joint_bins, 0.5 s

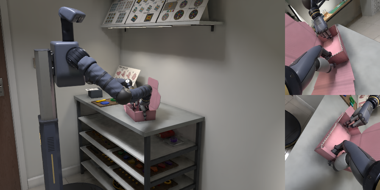R joints 42 35 -59 88 68 -65 -50, 510 -135 874, 10 -20 -98, 6 98 -19, 8, tips 15 32 123, 22 55 123, 6 55 122, -10 46 58, -22 42 51. L joints 38 30 -50 77 89 -63 -62, 515 85 881, -5 -17 -98, -10 98 -17, 0, tips 14 -40 124, 23 -52 125, 3 -53 125, -10 -43 56, -22 -42 50. Torso joints 809. Base. Camera -214 -1734 1457, 40 89 -23, 91 -41 0

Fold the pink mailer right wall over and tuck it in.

128 128 128 128 128 128 128 0 128 126 129 128 128 128 128 129 129 128 128 128 128 128 128 128 127 128 125 128 128 126 1 124 128 128 129 126 130 128 126 129 128 128 128 128 128 128 128 128 128 128
